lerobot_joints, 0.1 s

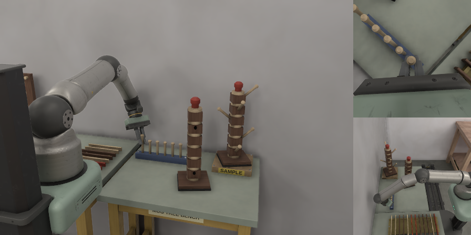R joints -2 74 7 54 -27 77 -29, 644 -24 805, -34 -37 -87, -73 69 -1, 9. Torso joints 573. Base. Camera -635 -524 1391, 92 24 -32, 25 -97 1
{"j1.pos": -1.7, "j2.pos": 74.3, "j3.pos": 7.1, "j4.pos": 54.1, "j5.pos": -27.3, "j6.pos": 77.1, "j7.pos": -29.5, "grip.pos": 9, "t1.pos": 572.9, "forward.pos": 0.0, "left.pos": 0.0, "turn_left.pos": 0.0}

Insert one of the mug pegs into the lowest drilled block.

{"j1.pos": 0.7, "j2.pos": 68.0, "j3.pos": 8.6, "j4.pos": 64.1, "j5.pos": -27.9, "j6.pos": 72.4, "j7.pos": -27.8, "grip.pos": 0, "t1.pos": 571.9, "forward.pos": 0.0, "left.pos": -0.2, "turn_left.pos": 0.0}
